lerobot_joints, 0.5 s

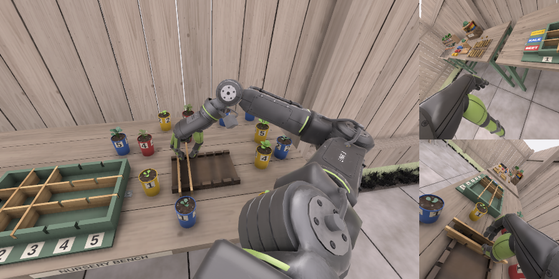R joints 123 108 -109 119 108 -67 -30, 340 -398 907, 8 7 -99, 76 64 11, 14, tips 15 32 124, 23 62 126, 6 62 125, -10 40 66, -22 39 60. L joints 117 72 -88 114 82 -86 46, 450 327 1039, 1 -1 -100, -100 -9 -1, 96, tips 15 12 123, 21 -106 124, 4 -106 125, -13 -107 122, -28 -104 102. Torso joints 305. Base. Head -59 38. Camera 64 -75 1287, 41 -68 -61, -85 -52 0
{"right_j1.pos": 123.1, "right_j2.pos": 108.4, "right_j3.pos": -109.4, "right_j4.pos": 118.6, "right_j5.pos": 107.8, "right_j6.pos": -67.5, "right_j7.pos": -29.9, "right_grip.pos": 15, "right_thumb_x.pos": 14.8, "right_thumb_y.pos": 32.3, "right_thumb_z.pos": 124.2, "right_index_x.pos": 23.4, "right_index_y.pos": 62.0, "right_index_z.pos": 125.8, "right_middle_x.pos": 6.3, "right_middle_y.pos": 61.5, "right_middle_z.pos": 125.3, "right_ring_x.pos": -9.9, "right_ring_y.pos": 40.0, "right_ring_z.pos": 66.3, "right_little_x.pos": -21.5, "right_little_y.pos": 39.2, "right_little_z.pos": 59.8, "left_j1.pos": 117.3, "left_j2.pos": 72.1, "left_j3.pos": -87.6, "left_j4.pos": 113.8, "left_j5.pos": 82.3, "left_j6.pos": -86.5, "left_j7.pos": 46.4, "left_grip.pos": 100, "left_thumb_x.pos": 15.1, "left_thumb_y.pos": 12.0, "left_thumb_z.pos": 123.1, "left_index_x.pos": 21.1, "left_index_y.pos": -105.7, "left_index_z.pos": 124.2, "left_middle_x.pos": 4.0, "left_middle_y.pos": -106.2, "left_middle_z.pos": 125.3, "left_ring_x.pos": -12.5, "left_ring_y.pos": -106.9, "left_ring_z.pos": 121.5, "left_little_x.pos": -28.1, "left_little_y.pos": -104.4, "left_little_z.pos": 102.2, "t1.pos": 304.9, "forward.pos": 0.0, "left.pos": 0.0, "turn_left.pos": 0.0, "pan.pos": -58.7, "tilt.pos": 37.7}

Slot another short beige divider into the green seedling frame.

{"right_j1.pos": 122.3, "right_j2.pos": 108.7, "right_j3.pos": -109.9, "right_j4.pos": 118.6, "right_j5.pos": 107.4, "right_j6.pos": -66.7, "right_j7.pos": -30.6, "right_grip.pos": 15, "right_thumb_x.pos": 14.9, "right_thumb_y.pos": 32.1, "right_thumb_z.pos": 124.5, "right_index_x.pos": 23.5, "right_index_y.pos": 62.0, "right_index_z.pos": 125.8, "right_middle_x.pos": 6.2, "right_middle_y.pos": 62.1, "right_middle_z.pos": 125.3, "right_ring_x.pos": -9.7, "right_ring_y.pos": 40.1, "right_ring_z.pos": 66.7, "right_little_x.pos": -20.4, "right_little_y.pos": 39.2, "right_little_z.pos": 59.8, "left_j1.pos": 117.3, "left_j2.pos": 72.1, "left_j3.pos": -87.7, "left_j4.pos": 113.8, "left_j5.pos": 82.3, "left_j6.pos": -86.5, "left_j7.pos": 46.4, "left_grip.pos": 100, "left_thumb_x.pos": 15.1, "left_thumb_y.pos": 12.0, "left_thumb_z.pos": 123.1, "left_index_x.pos": 21.1, "left_index_y.pos": -105.7, "left_index_z.pos": 124.2, "left_middle_x.pos": 4.0, "left_middle_y.pos": -106.2, "left_middle_z.pos": 125.3, "left_ring_x.pos": -12.5, "left_ring_y.pos": -106.9, "left_ring_z.pos": 121.5, "left_little_x.pos": -28.1, "left_little_y.pos": -104.4, "left_little_z.pos": 102.2, "t1.pos": 304.9, "forward.pos": 0.1, "left.pos": 0.1, "turn_left.pos": 0.0, "pan.pos": -58.7, "tilt.pos": 37.7}
